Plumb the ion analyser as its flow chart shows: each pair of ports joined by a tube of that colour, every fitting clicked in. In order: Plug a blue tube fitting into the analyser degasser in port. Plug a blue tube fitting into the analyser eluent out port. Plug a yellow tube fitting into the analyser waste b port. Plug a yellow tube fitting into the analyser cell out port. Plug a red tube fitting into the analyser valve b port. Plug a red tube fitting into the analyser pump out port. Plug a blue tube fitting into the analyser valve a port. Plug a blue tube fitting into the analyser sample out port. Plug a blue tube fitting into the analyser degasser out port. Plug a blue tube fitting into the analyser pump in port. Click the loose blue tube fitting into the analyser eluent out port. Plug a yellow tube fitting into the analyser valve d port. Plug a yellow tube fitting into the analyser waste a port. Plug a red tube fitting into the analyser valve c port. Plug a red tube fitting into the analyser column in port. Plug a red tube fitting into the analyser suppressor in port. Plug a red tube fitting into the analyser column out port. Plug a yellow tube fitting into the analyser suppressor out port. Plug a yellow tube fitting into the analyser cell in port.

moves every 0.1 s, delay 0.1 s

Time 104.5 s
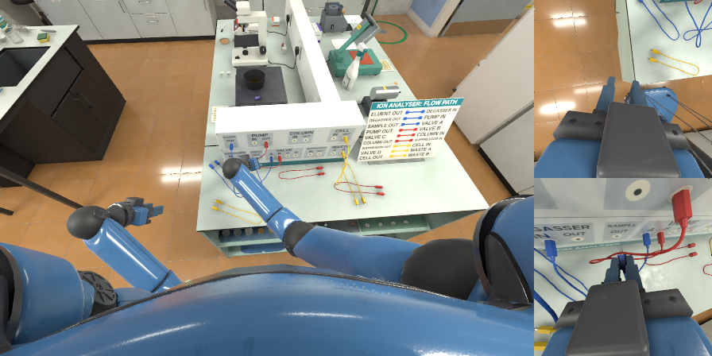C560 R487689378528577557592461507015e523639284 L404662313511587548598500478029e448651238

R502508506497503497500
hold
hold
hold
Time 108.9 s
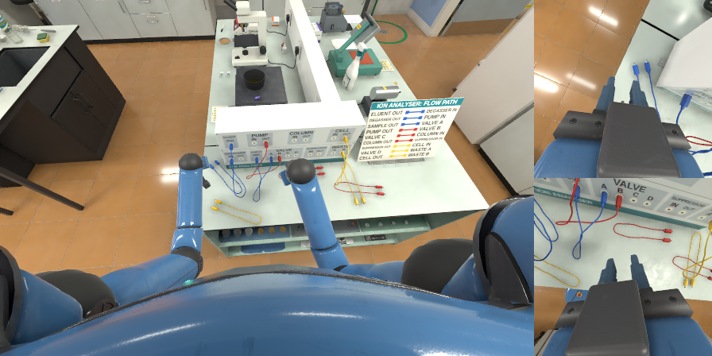C560 R526668350499588548590480539029e551651254 L424691378478583552593501537029e443647268

R556494478496500506500 L508527527503494501500
R557494478497501506500 L504521515502496500500
R557495477497502506500 L502513506
R556495477498502506500 L500506501
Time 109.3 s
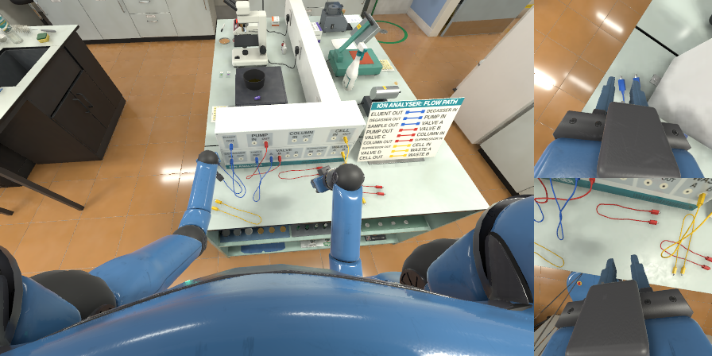C560 R551665340490590543591491541029e552651245 L428702391472580553588500547029e445642280

R554495479500502505500
R549495481502502504500
R540497485502502503500
R528498490502502502500
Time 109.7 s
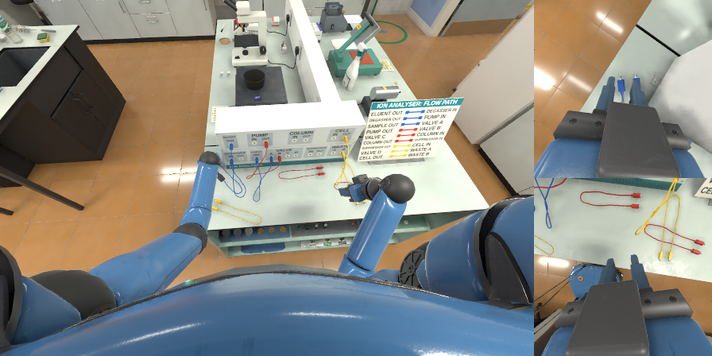C560 R573662331483588544592499539029e550651245 L428704391472580553588500547029e445642281

R517499494
R507500498500501500500
hold
hold
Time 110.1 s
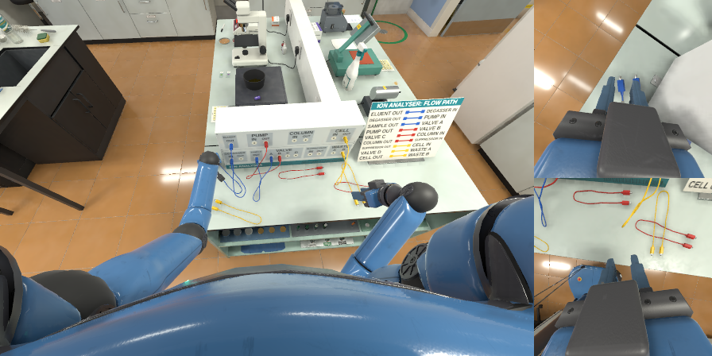C560 R582662328482587546593500537029e550651246 L428704391472580553588500547029e445642281

L500510500
L500520500
L500521500
L500517500
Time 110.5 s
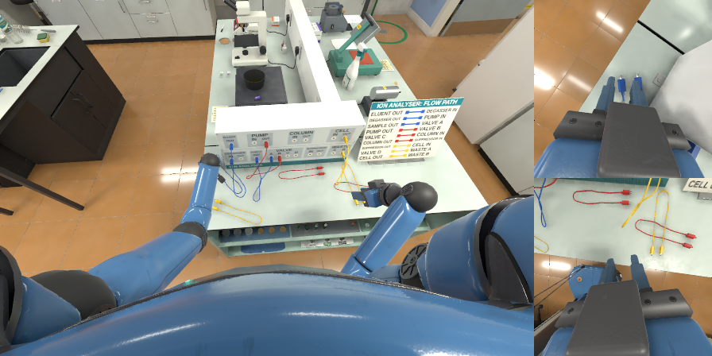C560 R582662328482587546593500537029e550651246 L428708391472580553588500547029e445641283

L500511500
L500504500
hold
hold
